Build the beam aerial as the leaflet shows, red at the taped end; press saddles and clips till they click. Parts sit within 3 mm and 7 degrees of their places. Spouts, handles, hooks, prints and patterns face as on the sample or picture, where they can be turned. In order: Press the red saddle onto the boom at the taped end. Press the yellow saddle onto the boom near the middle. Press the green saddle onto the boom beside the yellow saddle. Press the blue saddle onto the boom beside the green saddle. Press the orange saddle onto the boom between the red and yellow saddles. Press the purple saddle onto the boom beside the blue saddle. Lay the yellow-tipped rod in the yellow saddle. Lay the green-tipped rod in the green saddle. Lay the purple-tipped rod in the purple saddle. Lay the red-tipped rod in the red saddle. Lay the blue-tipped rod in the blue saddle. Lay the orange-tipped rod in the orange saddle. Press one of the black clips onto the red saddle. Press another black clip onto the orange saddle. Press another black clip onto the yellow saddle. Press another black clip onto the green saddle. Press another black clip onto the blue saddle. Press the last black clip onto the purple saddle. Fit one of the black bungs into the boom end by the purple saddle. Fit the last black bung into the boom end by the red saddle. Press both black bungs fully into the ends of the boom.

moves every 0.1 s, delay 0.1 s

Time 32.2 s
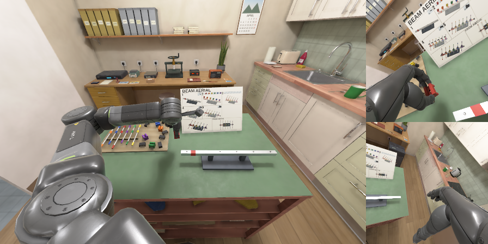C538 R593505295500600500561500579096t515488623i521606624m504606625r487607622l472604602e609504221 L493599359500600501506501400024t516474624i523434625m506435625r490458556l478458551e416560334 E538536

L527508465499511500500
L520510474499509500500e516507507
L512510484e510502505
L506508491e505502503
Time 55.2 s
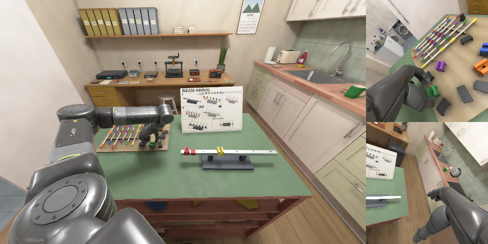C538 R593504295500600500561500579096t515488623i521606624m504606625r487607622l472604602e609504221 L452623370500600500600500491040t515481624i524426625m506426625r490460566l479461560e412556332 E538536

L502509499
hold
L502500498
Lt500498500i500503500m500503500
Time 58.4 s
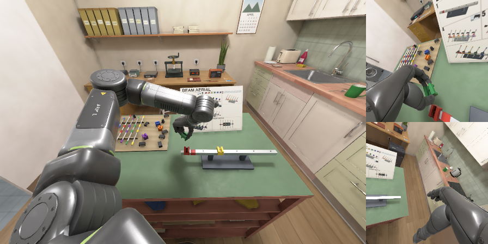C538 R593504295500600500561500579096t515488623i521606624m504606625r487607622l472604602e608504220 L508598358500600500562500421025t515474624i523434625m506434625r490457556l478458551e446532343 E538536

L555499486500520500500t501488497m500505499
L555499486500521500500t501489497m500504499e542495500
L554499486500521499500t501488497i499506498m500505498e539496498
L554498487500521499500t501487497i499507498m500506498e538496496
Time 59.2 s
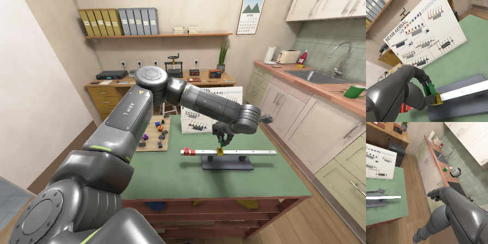C538 R593505295500600500561500579096t515488623i521606624m504606625r487607622l472604602e608504220 L549600349500600499514500401025t515474624i524434625m507434625r490457556l478458551e478531341 E538536

L538507491501515500500e524514496
L527510493500511499500e518513497
L515511496e509510499
L507508498500502499500
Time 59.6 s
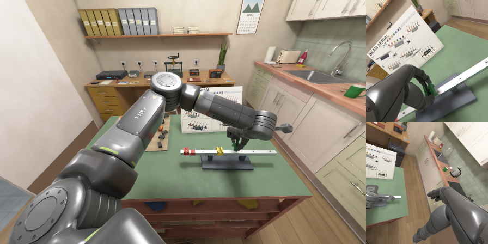C538 R593505295500600500561500579096t515488623i521606624m504606625r487607622l472604602e608504220 L561604346500600500498500400025t515474624i524434625m506434625r490457556l478458551e486536340 E538536

L501506499
L500502499
hold
hold
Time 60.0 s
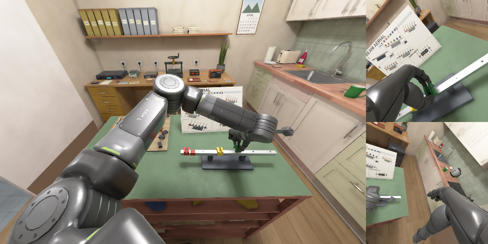C538 R593505295500600500561500579096t515488623i521606624m504606625r487607622l472604602e608504220 L562606346500600500498500400025t515474624i524434625m506434625r490457556l478458551e487537340 E538536

hold
hold
hold
L497499500
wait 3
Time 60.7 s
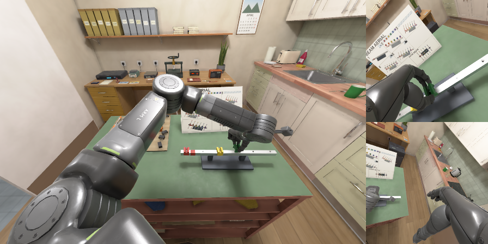C538 R593505295500600500561500579096t515488623i521606624m504606625r487607622l472604602e608504220 L561606346500600500498500400025t515474624i524434625m506434625r490457556l478458551e486537340 E538536

L500505500500501500500
L501512501
L500515501500501500500
L500512500
L499508500
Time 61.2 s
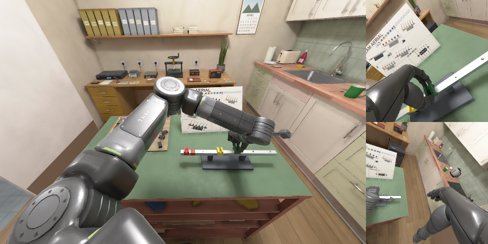C538 R593505295500600500561500579096t515488623i521606624m504606625r487607622l472604602e608504220 L562610347500600499496499400025t515474624i524434625m506434625r490457556l478458551e487540340 E538536

hold
hold
Lm500505498
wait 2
L499502500t503473490i498514495m500511496r500500501l500500501
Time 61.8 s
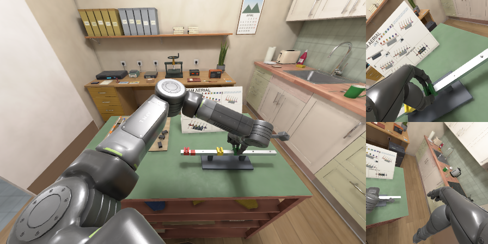C538 R593505295500600500561500579096t515488623i521606624m504606625r487607622l472604602e608504221 L562611347500600499496499400025t515474624i524434625m506434625r490457556l478458551e487540340 E538536

L499504500t505460482i497520492m499517493
L499506500t505460481i497521492
L499509500t505461482m500518492r500500499l501500500
L499511501m500518492
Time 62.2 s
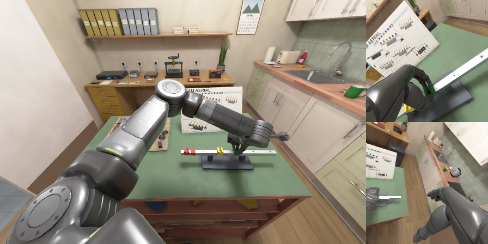C537 R593505295500600500561500579096t515488623i521606624m504606625r487607622l472604602e609504221 L562612347500600499496499400023t514472623i524434625m505434625r490457557l478458552e488541341 E538536

L499512501m500519491
L499513501
hold
hold
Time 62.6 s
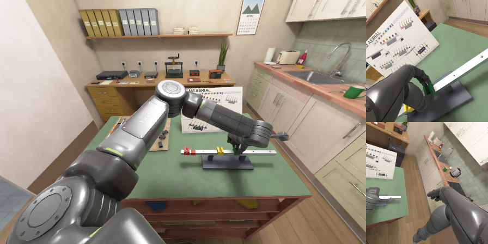C537 R593505295500600500561500579096t515488623i521606624m504606625r487607622l472604602e609504221 L563612347501600499497499400023t515472623i524435625m507435625r490457556l478458551e488541341 E538536

L499505501t502479493i499511497m499510496
L499499500t499500500i499500500m499500500
L499498500t500501500i500499500m500499500
L499498500t500501500i500498500m500498500
Lt500500499i500498500m500498500
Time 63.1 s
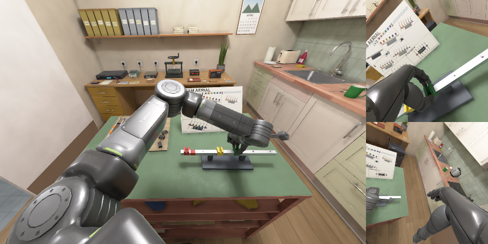C538 R593505295500600500561500579096t515488623i521606624m504606625r487607622l472604602e608504220 L562611347500600499497499400027t515476624i524433625m507433625r490457556l478458551e487541340 E538536

Lt500501500i500497500m500497500
Lt500507500i500492500m500492500r500502503l500502502
Lt500508501r500503504l500501502
Lt500506501r500502506l500502505
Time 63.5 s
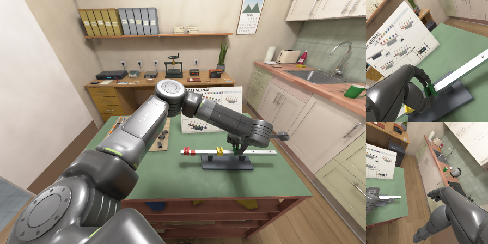C538 R593505295500600500561500579096t515488623i521606624m504606625r487607622l472604602e608504220 L562611347500600500496500400038t515480624i524427625m507427625r490458558l478459552e487541340 E538536

Lt500501500l500500504
Lt500499500m499499500l500501502
Lr500500502l500500502
L499494500r500500502e500493499
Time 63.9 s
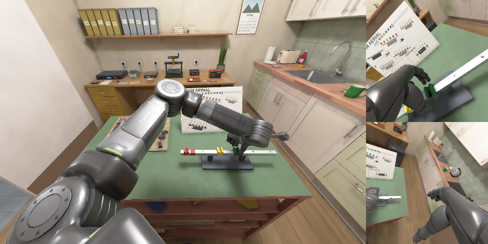C538 R593505295500600500561500579096t515488623i521606624m504606625r487607622l472604602e608504220 L562611347500600500496500400043t515483624i524424625m506424625r490460563l478460557e487541340 E538536

L497486501r500500502
L489477506500499499500r500500502l501500501
L478473513500498499500i500501500l501501502
L465476522500496500500t500499500
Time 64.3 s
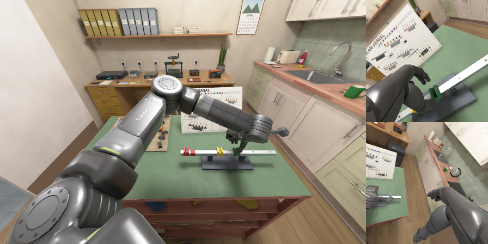C538 R593505295500600500561500579096t515488623i521606624m504606625r487607622l472604602e608504220 L556603350501600500498500400043t515483624i524425625m506424625r490460566l479461559e482536341 E538536

L455483529500495500500t501488498i499506499m500505499r500500499l501500500
L449492532500494500500t500497500i500503500m500502500r500500501l500500501e452496508
L448498533500494500500t501492499i500504499m500504499r499500500l500500499e450499506
L448502533500493501500t502481495i499510498m500510497r500500498l500500498e454500503
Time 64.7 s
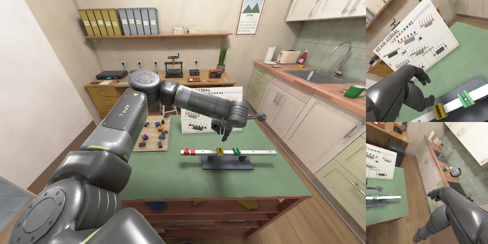C538 R593505295500600500561500579096t515488623i521606624m504606625r487607622l472604602e608504220 L537600363501600500506500400030t516474623i523430625m506428624r490460566l479461559e464534344 E538536

L449502533500493501500t500498500i500502500m500501500r500500499l500500499
L449502533500494500500t499509502i501496501m500497502r500500501l500500501
L448502533500494500500
L448502533501494500500e457507494
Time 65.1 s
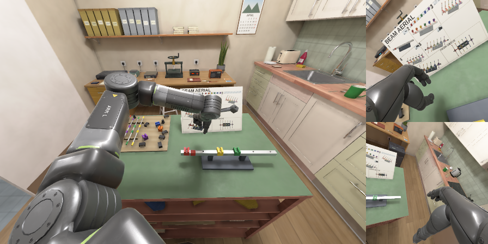C538 R593505295500600500561500579096t515488623i521606624m504606625r487607622l472604602e608504220 L517602376500600499515499401034t515477624i524429625m506428625r490460566l478461559e445537344 E538536

L449502533501494500500e460506492
L449502532500494500500e464506491
L449502532500493501500
L449502532501494501500
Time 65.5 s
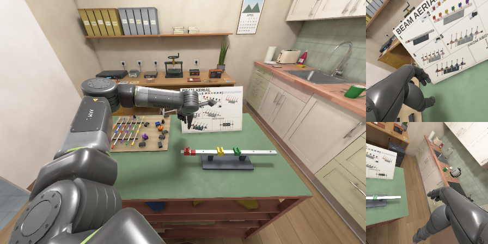C538 R593505295500600500561500579096t515488623i521606624m504606625r487607622l472604602e609504220 L499603388500600499522499403035t515479624i524428625m506428625r490460566l478461560e430539340 E538536

L449502532501494500500
L448502533500494500500
L449501533500494500500e479506490
L449503533501493500500e483503491
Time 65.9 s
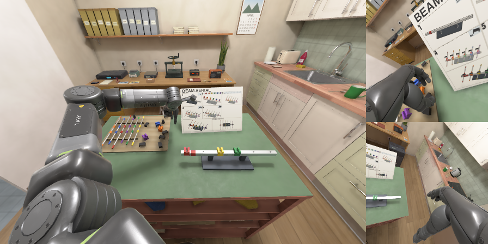C538 R593505295500600500561500579096t515488623i521606624m504606625r487607622l472604602e609504220 L476605403500600499531499405036t515479624i524428625m506428625r490460566l478461560e419543336 E538536

L450504532501493500500
L452508530501494500500
L455513528500494500500
L463518523500495501500
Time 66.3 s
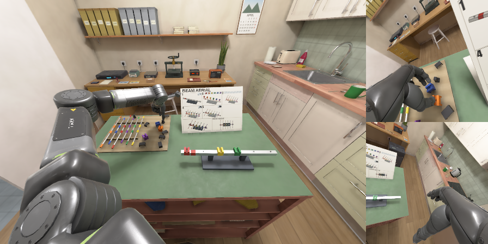C538 R593505295500600500561500579096t515488623i521606624m504606625r487607622l472604602e609504220 L457609415501600499539499408036t515479624i524428625m506428625r490460566l478461560e415545333 E538536

L475521516501496501500
L487519508
L495514502501499500500
L499508500
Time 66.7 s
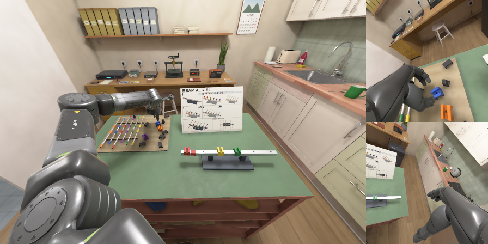C538 R593505295500600500561500579096t515488623i521606624m504606625r487607622l472604602e609504220 L452616418500600500542500409036t515479624i524428625m506428625r490460566l478461560e415548334 E538536

L500504499
hold
hold
hold
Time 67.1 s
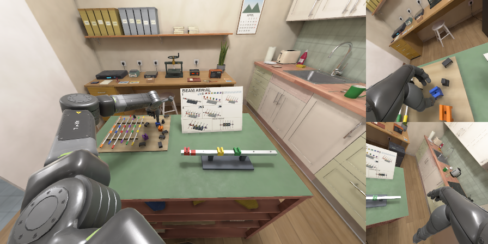C538 R593505295500600500561500579096t515488623i521606624m504606625r487607622l472604602e609504220 L452617418500600500542500409036t515479624i524428625m506428625r490460566l478461560e416548334 E538536

hold
hold
L501498498
L502498498
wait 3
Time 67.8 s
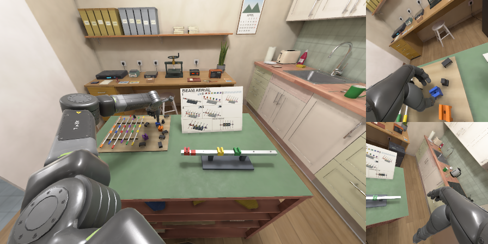C538 R593505295500600500561500579096t515488623i521606624m504606625r487607622l472604602e609504220 L452617418500600500542500409036t515479624i524428625m506428625r490460566l478461560e416548334 E538536

L500506498
L500513498
L500517499
L500514499
L500508498
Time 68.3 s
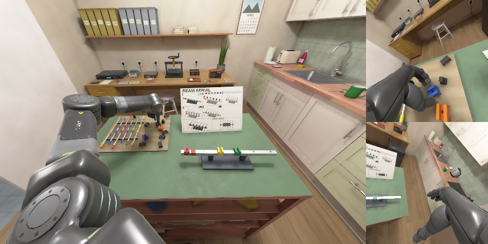C538 R593505295500600500561500579096t515488623i521606624m504606625r487607622l472604602e609504220 L453622418500600500542500409036t515479624i524428625m506428625r490460566l478461560e417550335 E538536

L500502497
hold
Lt500496500i500502500m500503500
L501499499t500494500i500504500m500505500
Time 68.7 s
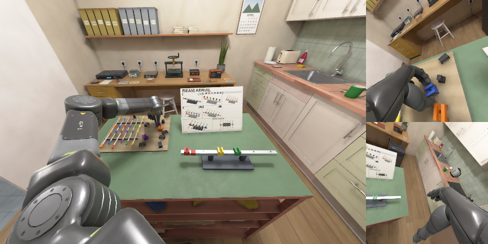C538 R593505295500600500561500579096t515488623i521606624m504606625r487607622l472604602e609504220 L453624418500600500542500409034t515478624i524429625m506428625r490460566l478461560e417550335 E538536

Lt500494500i500504500m500505500
Lt500495500i500504500m500505500
L500499499t500496500i500504500m500505500
Lt500501500i500504500m500501500
